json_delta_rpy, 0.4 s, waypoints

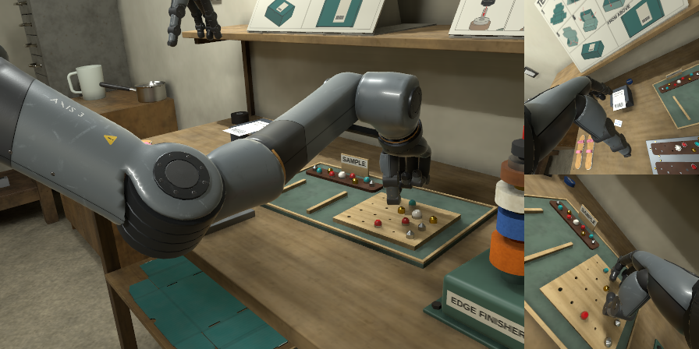R 626 -510 47, 0 0 -100, 100 5 0, 11, tips 17 27 107, 26 66 109, 6 44 75, -13 40 66. L 619 -94 323, 0 0 -100, -100 0 0, 96, tips 17 13 122, 29 -106 123, 6 -107 125, -18 -107 121. Camera -114 -773 392, 75 56 -35, 57 -82 -8

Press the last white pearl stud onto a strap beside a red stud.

{"right": {"position": {"x": 6.5, "y": -32.9, "z": -11.8}, "rotation": {"roll": -0.6, "pitch": 0.1, "yaw": 2.1}, "thumb": {"thumb_x": 0.0, "thumb_y": -0.7, "thumb_z": 0.0}, "index": {"index_x": -0.6, "index_y": -0.4, "index_z": 0.0}, "middle": {"middle_x": 0.0, "middle_y": 0.4, "middle_z": -0.3}, "ring": {"ring_x": -0.3, "ring_y": 0.7, "ring_z": -0.6}}, "left": {"position": {"x": 0.0, "y": 0.2, "z": 0.0}}}
